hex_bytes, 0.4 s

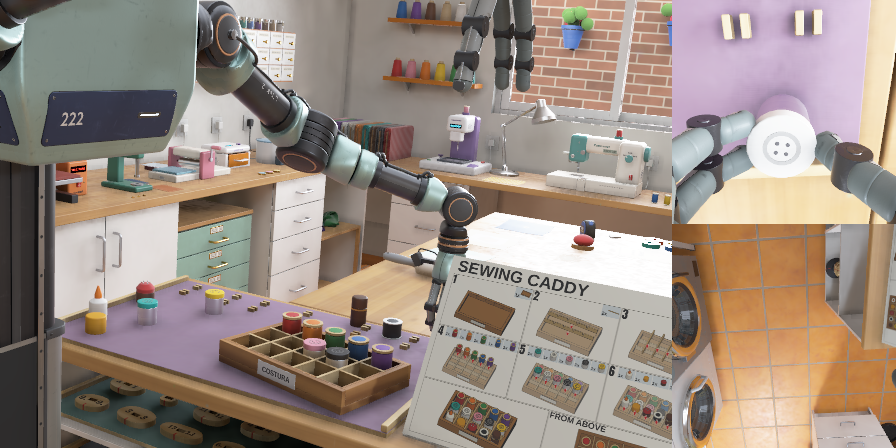R 156 23 850, 0 100 0, 49 0 87, 126, tips 0 -75 146, 12 74 147, -12 74 147. L 254 525 1584, 0 100 0, 55 0 84, 33, tips 0 25 145, 12 -25 146, -12 -25 146. Base. Camera 1436, 2 21 98, 100 -7 0

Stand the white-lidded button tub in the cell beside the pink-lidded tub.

7FE7FF8028008008000008008008008008008008008008004936366EC800800800DAA800800800800800800800800800800800800
